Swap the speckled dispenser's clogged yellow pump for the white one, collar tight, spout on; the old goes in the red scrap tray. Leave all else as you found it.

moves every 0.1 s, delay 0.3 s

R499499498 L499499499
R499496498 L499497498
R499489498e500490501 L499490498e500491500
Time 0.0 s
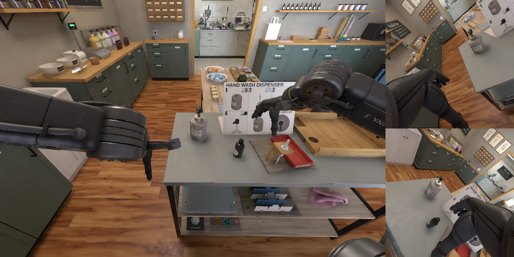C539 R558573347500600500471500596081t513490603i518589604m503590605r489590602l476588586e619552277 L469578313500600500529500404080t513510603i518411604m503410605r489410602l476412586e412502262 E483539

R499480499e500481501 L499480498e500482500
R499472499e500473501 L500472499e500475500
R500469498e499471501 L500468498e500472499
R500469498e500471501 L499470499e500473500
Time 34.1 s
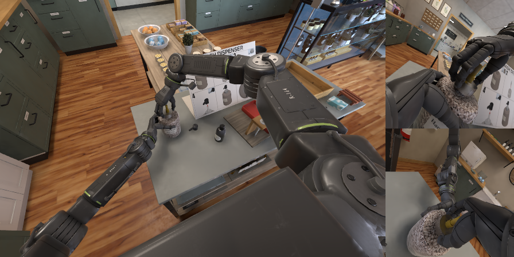C554 R472619359501600500417501444047t512509605i520568605m505569605r491536548l481535544e549557334 L470630358577526558560500420080t513513601i517411603m503410604r489412603l476413587e417610248 E475554

R499498497500557503500r500500503l500500502
R500498496500551503500t500501500r500500503l500500501e494454497
R500498495500545503500r500500502l500500501e496476498
R500498496499545502500l501499502e499500500
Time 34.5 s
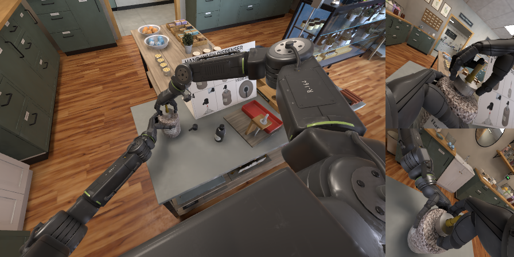C554 R472620359503600501400502508048t512509605i520570605m505569605r491534552l482533547e557546334 L470631358577526558560500420080t513513601i517410603m503410604r489412603l476413587e417611248 E475554

R499498498500553501500r500500501l500500501e498514502
R499497501501562501500l500500501
R498496501502568502500l500500501e474515504
R498497501503571501500e459509504
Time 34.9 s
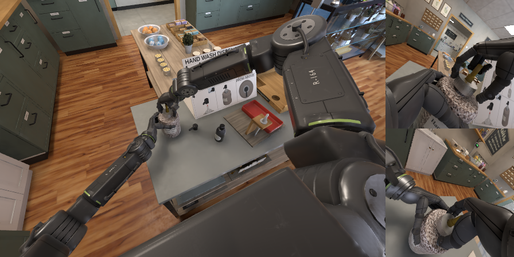C554 R472619358502600498417503556048t512509605i520570605m505569605r491534555l482533549e557541333 L470630358577526558560500420080t513513601i517411603m503410604r489412603l476413587e417610248 E475554

R499498500503571501500e445496501
R499498499502571500500e432481496
R500498499502571499500e424473489
R500497499501570498500e424474483
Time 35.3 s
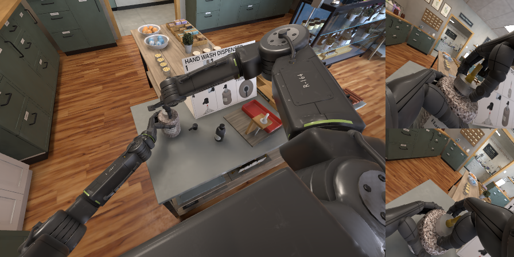C554 R472619359500600498479502598048t512509605i520570605m505569605r491534555l482533550e547543334 L470630358577526558560500420080t513513601i517411603m503410604r489412603l476413587e417610248 E475554

R500497499501562498500e432480480
R500496498501551499500t500503500i500497500m500496500e444485480
R500496498501535499500t500508500i500491500m500495500e461490484
R500497498500521499500t500510500i500493500m500495500e476496490
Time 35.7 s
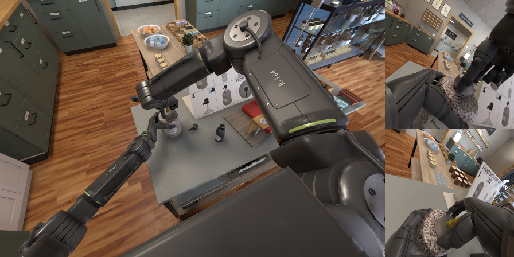C554 R472619359499600499552501585048t512509605i520570605m505569605r491534555l482533550e525536331 L470630358577526558560500420080t513513601i517411603m503410604r489412603l476413587e417610248 E475554

Rt500504500i499495500m500495500
Rt500498500i499499500m500495500
R501499499500501500500t502508499i499495499m500496499
R501500499500497500500t503524494i499488497m500490496r500500498l501501498
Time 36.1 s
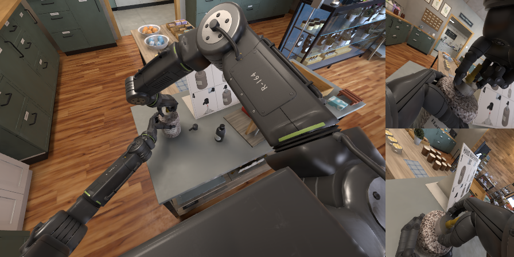C554 R472619359500600500576500565038t512513605i521564606m505565606r491534555l482533550e515533327 L470630358577526558560500420080t513513601i517411603m503410604r489412603l476413587e418610248 E475554

R500500498500485500500t504537487i498482495m499485494
R500499499500471500500t504537486i498481495m499484494r500500498
R501499499500454500500t503537486i498480495m499482494r500500498l500500498e529490508
R502499499500441500500r500500498e543490511
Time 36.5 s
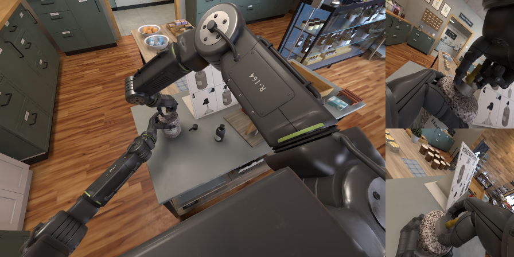C554 R472619359500600500573500568035t513515605i520562605m505563605r491534554l482533548e515533327 L470630358577526558560500420080t513513601i517411603m503410604r489412603l476413587e418610248 E475554

R501499498500433500500r500500498l500500498e562505517 Lt500492502i500511504m500506502l500502501
R501499498500429500500t502534488i498483495m500485495r500500498l501501498e576522519
R501499498500428501500t501529491i498486496m501487496r500500498e582535516 Lt500490502i500513504m500507502l500502501
R502499499500427501500t501525493i498487497m501488496r500500498l500501498e576529508
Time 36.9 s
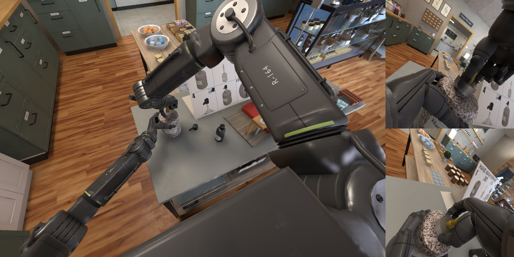C554 R472619359501600499524500597034t513515605i521561605m504562605r491534552l482533546e527530330 L470630358577526558560500420080t513513601i517411603m503411604r489412603l476414587e418610248 E475554

R503499499501427501500t501522495i498489498m501489497r500501498e561524502
R503499499501429501500t501520495m500489497r500501498l500500498
R502499499500437502500t500519495m500490497r500501498l500501499
R502499500500447502500m500489497e509496498
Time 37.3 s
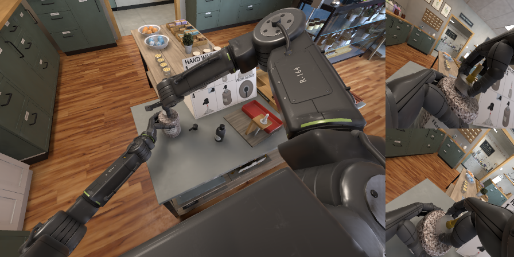C554 R471619359502600499447502585035t512515604i521562605m505563605r492534549l482535544e550538334 L470630358577526558560500420080t513513601i518411604m503412606r489413603l477417589e417610248 E475554

R501499502501454503500t501524493i497484496m500485495r500501499
R501499502501454502500t503530490i497481495m500481494
R501499502500450502500t503533488i497480494m500481493
R502499501499444502500t502534488i497480494m500481494
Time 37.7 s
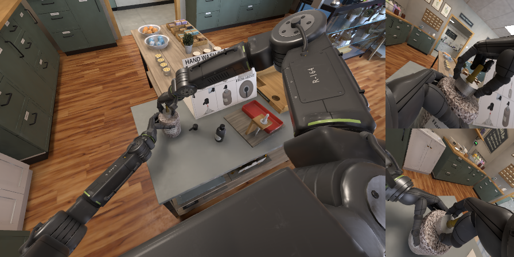C554 R472618358502600499407502536035t512516604i521563606m505564605r492535548l482535543e556538333 L470630358577526558560500420080t513513601i518411604m503412606r489413603l477417589e417610248 E475554

R502499500499437502500m500483494e478542503
R501499500499434502500t500532489i497481495m499483495
R501499499498439502500t500530490i497482495m499484495
R500499499498451502500t500528491i497484496m499485496
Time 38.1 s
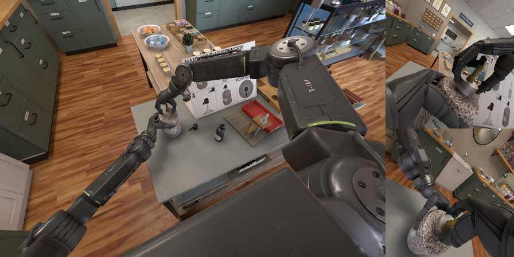C554 R472618359502600501405502469034t514516604i521562605m506563605r492536547l482535543e556552334 L470630359577526558560500420080t513513601i518411604m503412606r489413603l477417589e417610248 E475554

R501499499498469501500t499527492m500486496
R501499499499484501500t499526492i497485496
Rt499525493m500487496
Rt499524493
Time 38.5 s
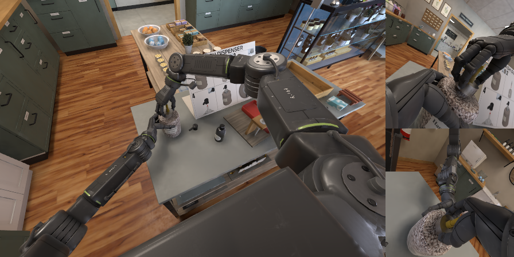C554 R472619359500600500430500428035t514516604i521562605m505563605r492536547l482535543e544558334 L470630358577526558560500420080t513513601i518411604m503412606r489413603l477417588e417610248 E475554

hold
Rt499521495i498487497m500488497
R500498500500501500500t499510499i499494499m500495499
R500498500500503500500t501500500i500501500m500501500
Rt500499500
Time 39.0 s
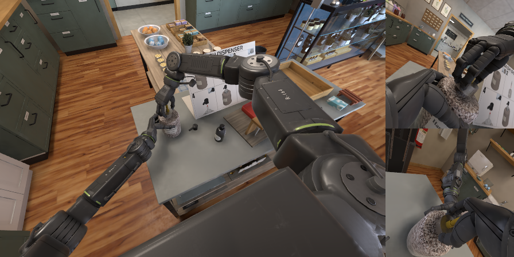C554 R472619359500600500435500424035t513515604i521562605m505563605r492536547l482535543e542559334 L470630358577526558560500420080t513513601i518411604m503412606r489413603l477417588e417610248 E475554

Rt500499500i500502500m500502500
R500499499500510500500t500498500i500502500m500502500e506496501
R500499499500523500500t500496500i500503500m500503500
R501499499500540500500t500494500i499506500m500505500r500500501l500498502
R502499499500554500500t500496500i499504500m500503500r500498505l500499502e543483498
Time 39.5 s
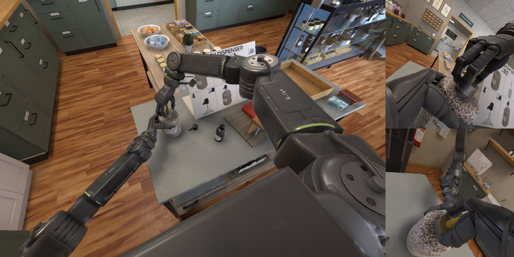C554 R472618359500600500431500427040t513513605i521565606m505566606r492536547l482535543e543558334 L470630358577526558560500420080t513513601i518411604m503412606r489413603l477417588e417610248 E475554

R501499498500561501500t500499500i499502500m500501500r500499504l501498504
R500498497500561502500l500499502
R499498497500558502500i500499500r500500502l500500501e508452497
R500498496500552502500l500500501e495451497
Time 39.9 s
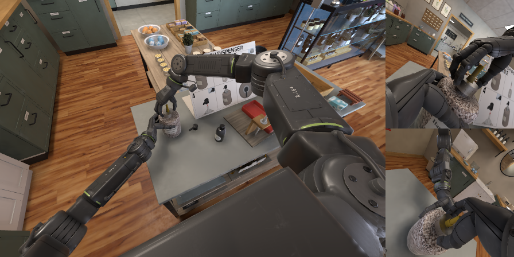C554 R472619360502600501407502462049t513508605i520570606m505570606r492535550l482534545e555553334 L470630358577526558560500420080t513513601i518411604m503412606r489413603l477417588e417610248 E475554

R500498495500547502500r500500502e493468498
R500498495499545502500r500500502e503496499
R500498497500551502500l500500501e502520502
R499498500501560502500l500500501
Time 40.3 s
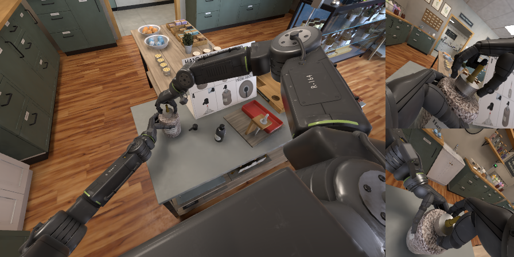C554 R472619359502600501403502525048t513509605i520569606m505570606r492534553l482533547e557539333 L470630358577526558560500420080t513513601i518411604m503412606r489413603l477417588e417610248 E475554

R499497502503567502500r500500501l500500501e480519504
R499497502503571502500l500500501e462510504 Le500500502
R499497501503572501500r500499501l500500501e447497503
R499498499502572500500e432481498
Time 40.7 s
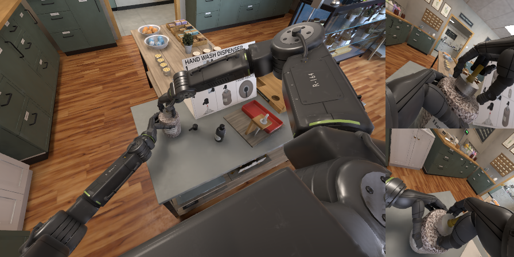C554 R472619358501600498440503580048t513509605i520569606m505570606r492534554l482533548e556545334 L470630358577526558560500420080t513513601i518411604m503412606r489413603l477417588e417610248 E475554

R500499498501571499500l501500501e423470491
R501498499501570498500e421470484
R501496500501564498500e429474480
R501496499501555498500t500502500i500498500m500497500e439480478
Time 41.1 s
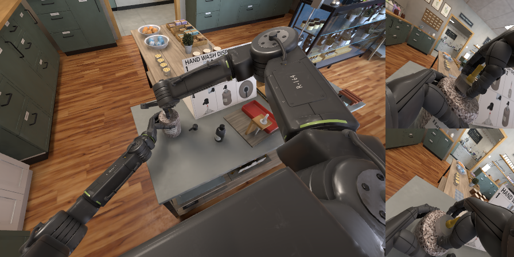C554 R472619359499600498504502600048t513509605i520569606m505570606r492534555l482533549e538541334 L470631358577526558560500420080t513513601i518411604m503412606r489413603l477417588e417611248 E475554

R500496498501538499500t500508500i500492500m500492500e457488483
R500497498501523499500t500503500i500499500m500498500e473494488
Rt500514498i499493499m500493498r500500499l500500499
R501499499500505500500t500506499m500496499l500499500
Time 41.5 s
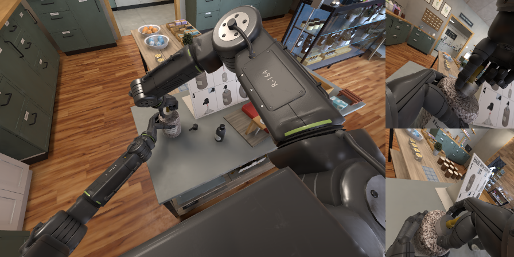C554 R472619359500600499566501575046t513510605i520568606m505568606r492534556l482533550e518533328 L470630358577526558560500420080t513513601i518411604m503412606r489413603l477417588e418610248 E475554

Rt501520496i499488498m500489497r500500498l500500499
R501499499500499500500t503532490i498482496m500484495r500500497l500500498 Lt498490502r501503501
R501499499500488500500t504536487i498481495m500483494
R501499499500474500500t504537486i498480495m500482494r500500498l501500498
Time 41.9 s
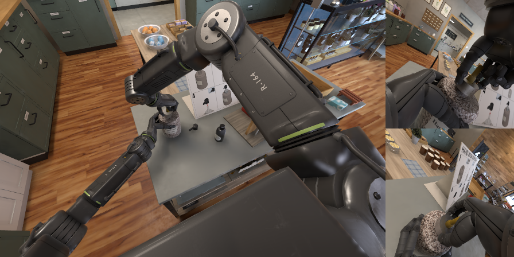C554 R472618359500600500576500565037t513514604i520565605m505564605r492534555l482533549e515532327 L470630358577526558560500420080t513513601i518411604m503412606r489413603l477417588e417610248 E475554

R501499499500457500500r500500498l501501498e527489507
R501499499500443500500t504536486r500500498e540489510
R501499499500434500500t504535487i498481495m500483494r500500498l500500498e557502516
R501499498500429500500t504532489i497483496m500485495r500500498l500500498e572517518
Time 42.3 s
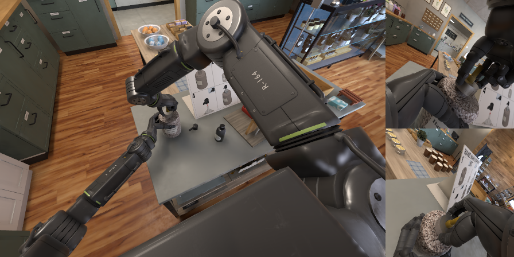C554 R472618359500600500564500576035t512516605i520563605m505563605r492533552l482533547e519530328 L470630358577526558560500420080t513513601i518411604m503412606r490413603l477417588e417610248 E475554

R501499498500428500500t503528491i497485497m500486496r500500498e581535517
R501499499500428501500t503525492i497487497m500488496r500501498e577533510
R501499499501428501500t502523493l500501499e566526503
R502500498500428501500t502522494i499487497m501488497
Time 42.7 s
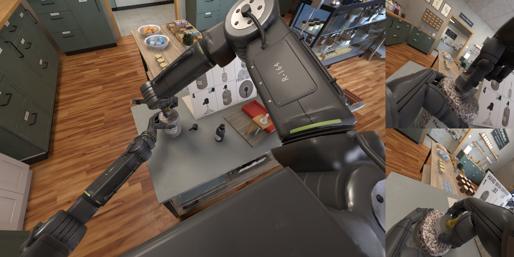C554 R472618359501600499498501600035t513516605i521563605m505563605r492533550l482534545e539533333 L470630358577526558560500420080t513513601i518411604m503412606r490413603l477417588e417610248 E475554

R502499498500435501500t502525493i499486497r499501499
R501499499500445502500t502528491i498483496m500485495l500501499e511496498
R500499500501453503500t503529491i497482496m500483495 Lt500490502i499512503m500505500r500502500
R500499500501454502500t503529490r500501499
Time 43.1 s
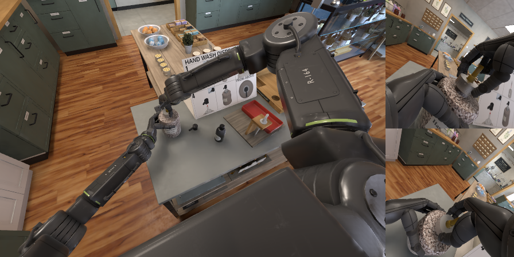C554 R472618359502600499427503569035t513516604i521564605m504564605r492534548l482535543e555537333 L470630358577526558560500420080t513513601i518411604m503412606r490413603l477417588e417610248 E475554

R500499500500451502500t503530490
R501499500499445502500
R501499499498438502500t501530490m501485495r500501500
R501499499498434502500t500529491e464536503
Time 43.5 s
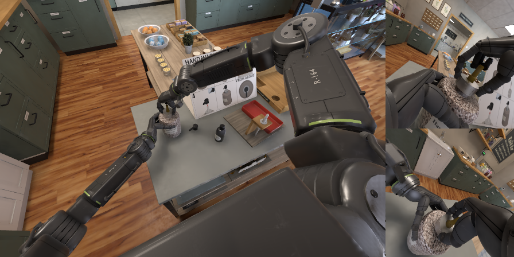C554 R472618359502600501402502520035t514516604i521563605m504563605r491535547l482536543e558543334 L470630358577526558560500420080t513513601i518411604m503412605r490413603l477417588e417610248 E475554

R501499498498438502500
R501499498498448502500
R501499498499465501500t500527491i498483496
R501499498499481501500m500485496
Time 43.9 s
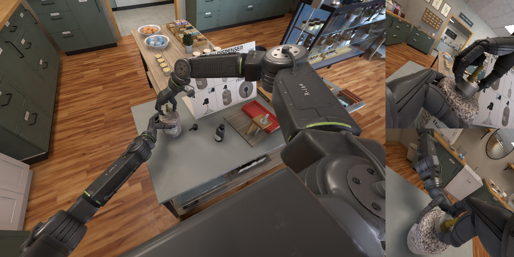C554 R472618359502600501411502455035t515516604i521564605m505563605r492536547l482536543e551555335 L470630358577526558560500420080t513513601i518411604m503412605r490413603l477417588e417610248 E475554

hold
Rt501527492i497484496m500486496
Rt501526492
hold
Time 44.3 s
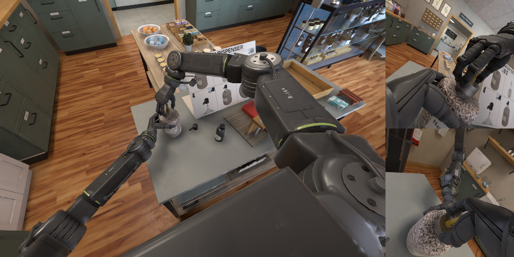C554 R472617359500600500434500425035t513516604i521563605m505563605r492536547l482536543e543558334 L470630358577526558560500420080t513513601i518411604m503412605r490414603l477417588e417610248 E475554

R500499499500501500500t501513497i499492498m501493498
R500499499500502500500t501500500i501500500m500499500
R500499499500503500500t500499500i500501500m500501500
Rt500499500i500502500m500502500
R501499499500508500500t500499500i500502500m500502500
